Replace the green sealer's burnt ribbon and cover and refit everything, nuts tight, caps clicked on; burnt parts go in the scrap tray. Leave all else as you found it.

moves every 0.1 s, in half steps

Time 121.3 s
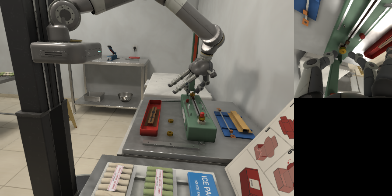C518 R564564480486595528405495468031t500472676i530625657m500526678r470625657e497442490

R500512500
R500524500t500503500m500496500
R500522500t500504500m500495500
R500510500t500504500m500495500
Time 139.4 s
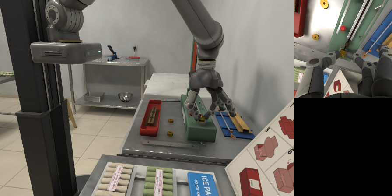C518 R555568407505600501597495525016t500479675i530610668m500518677r470610668e487426428

R500498500500434500500i500492505r500492505
Rt500535482i500492505r500492505
Ri500493504r500492504
Rt500531485i500495503m500456474r500492504
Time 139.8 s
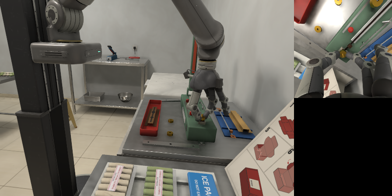C518 R555568407504600503585495552016t500479675i530600674m500518677r470600674e486427424

Rt500526489i500494503m500463480r500491504
R500498500500500500500t500521492i500494503m500470486r500491504
R500496500t500511496i500498501m500484494r500498501
R500492500t500501499i500504498m500499500r500505498
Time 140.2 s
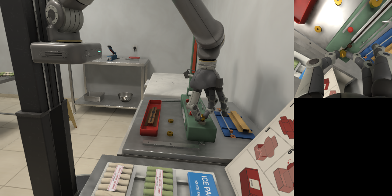C518 R555567407504600503585495552018t500478675i530595677m500519677r470592678e486427424

R500486500t500499500m500501500
R500480500t500498499m500502499
R501484502499520503500t500497500m500504500r500502499
R506494499498556505500t500494500i500511494m500507500r500512493
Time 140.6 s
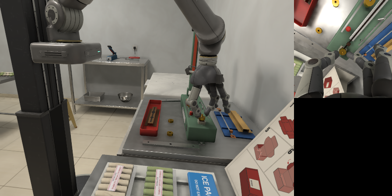C518 R555564407504600502591496541023t500476675i530600675m500522677r470598675e485425426

R511498499498578505500t500494501i500515491m500507501r500517490
R512500501498584505500t500495501i500513491r500516490
R509506500500566504500i500509493r500515489
R502518499499530503500t500498500i500510492r500511491
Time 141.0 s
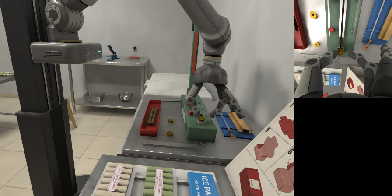C518 R557564407500600500600500491033t500471676i530614666m500528678r470616664e490427434

R503520489500506500500i500510492r500508493
R511510474500500500500t500499500i500507494r500505496
R523504467
R540502476
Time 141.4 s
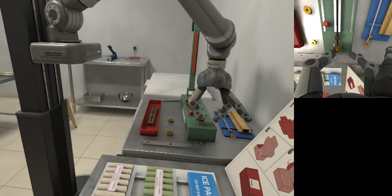C518 R560567402500600500599500487039t500466676i530624658m500528678r470625657e492432432

R545502499i500501499
R541500526t500505499
R523498547t500506499
R501492561
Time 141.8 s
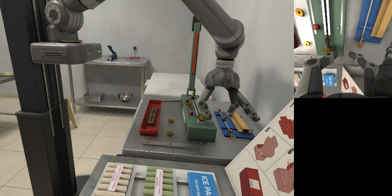C518 R567566406500600500599500488030t500474675i530624657m500528678r470625657e495435433

R476488549
R459494522t500496501
R460502492t500496501
R465510473t500496501
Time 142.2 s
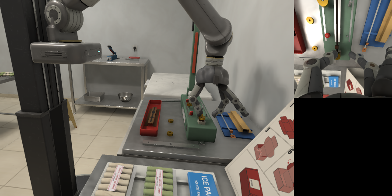C518 R559565410500600500599500488032t500472675i530624657m500528678r470625657e492429436

R480512463
R500510454t500496501
R522510461t500497501
R541506478
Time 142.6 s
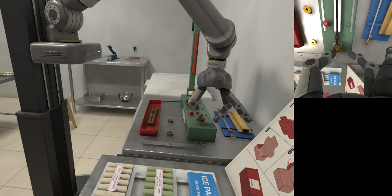C518 R560567402500600500599500487039t500465676i530624657m500528678r470625657e492431432

R545502503t500502500
R541500526t500504499
R526498548t500506499
R505492563
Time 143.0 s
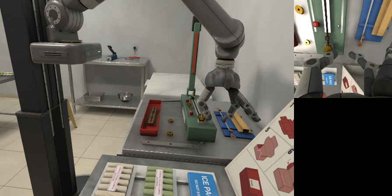C518 R566567403500600499599500489033t500472675i530624657m500528678r470625657e495435433

R480490561t500499501
R461494528t500496502
R459502495t500496501
R464512471t500496501
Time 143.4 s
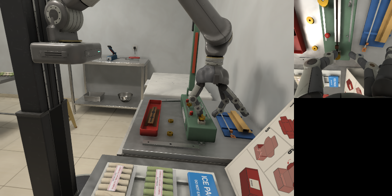C518 R559565410500600500599500488032t500472675i530624657m500528678r470625657e492429436

R476514472t500496501
Rt500496501
hold
hold
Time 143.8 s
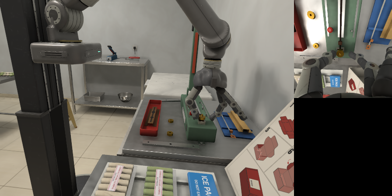C518 R557567407500600500599500488037t500467676i530624657m500528678r470625657e491429434

R501498502
R504500491
R513500473t500502499
R524500469
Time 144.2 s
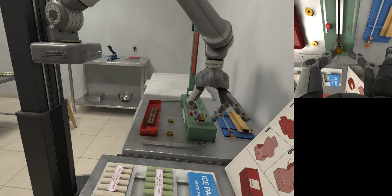C518 R559567403500600500599500488039t500466676i530624657m500528678r470625657e492430432

R539500479t500504499
R544500501
R540498528t500507499
R524496548t500507499
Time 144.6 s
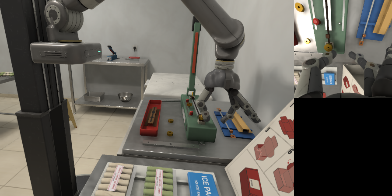C518 R566567402500600499599500489034t500471675i530624657m500528678r470625657e495435432

R502492563t500505499
R477488551
R460494524t500497501
R459502495t500495501
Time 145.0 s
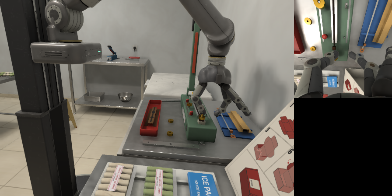C518 R563565411500600499599500488030t500475675i530624657m500528678r470625657e493430437

R463510474
R479512461t500494501
R499512451t500494502
R522512456t500496502
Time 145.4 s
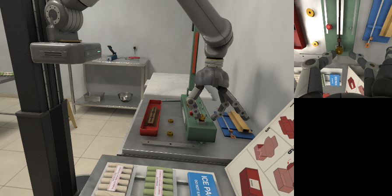C518 R558566403500600500599500488038t500466676i530624657m500528678r470625657e491430433

R541506478
R543500504t500502500
R539498527t500504499
R526496548t500505499
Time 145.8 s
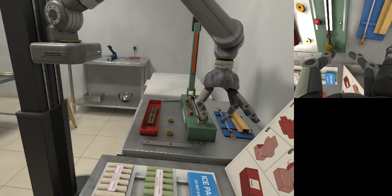C518 R565567401499600499599500489041t500464677i530624657m500528678r470625657e495435432

R506492562t500506499
R491488571t500508498
R475490571506506499500t500507498
R466494564
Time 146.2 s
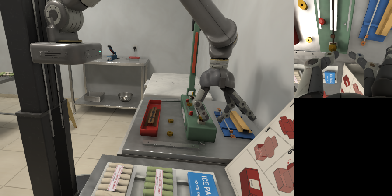C518 R562566402502600496600498492027t500478674i530624657m500528678r470625657e493431434

R465500549
R478506530t500491502
R501510511t500488503
R525516480t500490503
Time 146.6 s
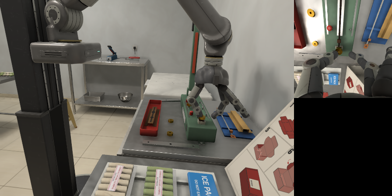C518 R559565405500600499600500490034t500471674i530624657m500528678r470625657e491429433

R538516473t500492503
R539518488502504499500
R538516516
R524508541t500502501
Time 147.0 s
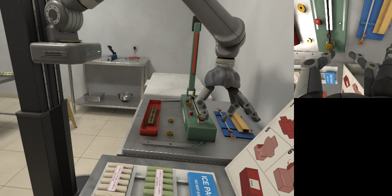C518 R566565401499600499599501489041t500464676i530624657m500528678r470625657e494435432

R504502562t500504500
R484500568t500503500
R464500560t500496502
R454506511500502500500t500492503
